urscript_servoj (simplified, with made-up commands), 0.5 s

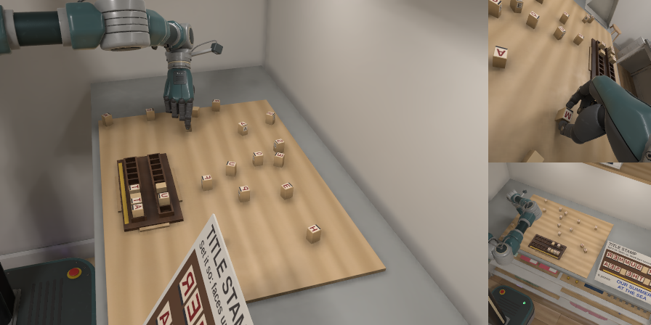R joints 89 -1 -116 66 -89 102 -13, 538 14 38, 0 0 -100, -19 -98 0, 12, tips 15 28 124, 15 67 125, 6 44 74, -10 40 66, -22 39 60. Torso joints 676. Base. Camera 390 -1030 643, 23 78 -58, 96 -27 1
servoj([1.5475, -0.0238, -2.0180, 1.1480, -1.5495, 1.7882, -0.2252])
rq_move(222)
set_thumb([0.015, 0.028, 0.124])
set_index([0.015, 0.067, 0.125])
set_middle([0.006, 0.044, 0.074])
set_ring([-0.010, 0.040, 0.066])
set_little([-0.022, 0.039, 0.060])
set_torso([0.676])
set_base([0.000, 0.000, 0.0000])

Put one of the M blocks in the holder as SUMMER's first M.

servoj([1.5770, -0.0105, -2.0010, 1.1752, -1.5336, 1.8121, -0.2170])
rq_move(237)
set_thumb([0.016, 0.033, 0.123])
set_index([0.015, 0.062, 0.125])
set_little([-0.021, 0.039, 0.059])
set_base([0.000, 0.000, 0.0001])
